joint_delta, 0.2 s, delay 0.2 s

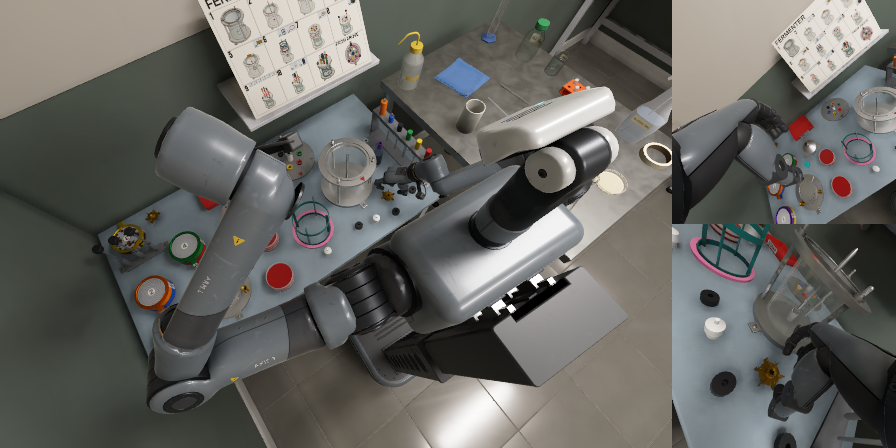R joints 19 68 -75 117 -1 -30 61, 410 -157 32, 1 0 -100, 82 58 1, 29, tips 17 15 108, 27 78 109, 6 44 75, -13 40 66. L joints 16 86 52 138 110 -114 54, 332 299 606, 0 0 -100, -100 0 0, 59, tips 17 -9 124, 27 -84 125, 6 -85 125, -16 -86 121. Torso joints 782. Base. Camera 9 293 1043, 35 -19 -92, -51 -86 -2

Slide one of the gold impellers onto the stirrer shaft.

R540504471476543551452501t500500501m500500500r500500500 L500500500500501500500501t500500500i500500500m500500500r500500500
